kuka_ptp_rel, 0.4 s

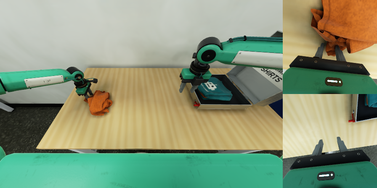R joints 116 55 -109 124 104 -84 67, 464 -237 214, 0 0 -100, -1 -100 0, 48. L joints 100 59 -122 99 -88 66 -51, 572 389 23, 0 0 -100, -100 0 0, 38. Torso joints 594. Base. Head 0 50. Camera 132 0 581, 64 0 -77, 0 -100 0

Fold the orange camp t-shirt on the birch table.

L: PTP_REL {A1 -0.04, A2 0.33, A3 -0.05, A4 0.50, A5 -0.29, A6 -0.15, A7 -0.02}
L: GRIP(27.8)
